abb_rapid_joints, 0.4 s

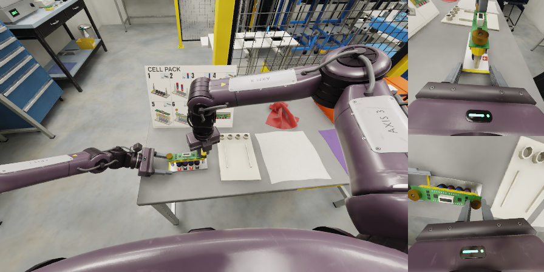R joints 99 18 -109 99 -73 6 156, 445 -35 95, 0 0 -100, 25 -97 0, 23. L joints 75 56 -121 93 -5 40 -132, 445 114 16, 0 -89 -45, -100 -1 0, 64. Torso joints 770. Base. Head -6 53. Camera 131 -6 623, 60 -6 -80, -10 -100 0
T_ROB_R: MoveAbsJ [99.1,17.8,-108.6,98.9,-73.1,5.8,155.8], vmax, fine, tool0;
T_ROB_R: g_MoveTo 23.4;
T_ROB_L: MoveAbsJ [75.4,56.3,-121.4,92.7,-4.7,39.6,-132.4], vmax, fine, tool0;
T_ROB_L: g_MoveTo 63.8;
Set_torso [770.3];
Set_base [0.0,0.0,0.0];
Set_head [-5.6,52.7];

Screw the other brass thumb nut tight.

T_ROB_R: MoveAbsJ [99.2,17.8,-108.5,98.8,-73.3,6.1,155.4], vmax, fine, tool0;
T_ROB_R: g_MoveTo 38.4;
T_ROB_L: MoveAbsJ [75.4,56.4,-121.4,92.8,-4.7,39.6,-132.4], vmax, fine, tool0;
T_ROB_L: g_MoveTo 53.8;
Set_base [0.1,0.1,0.0];
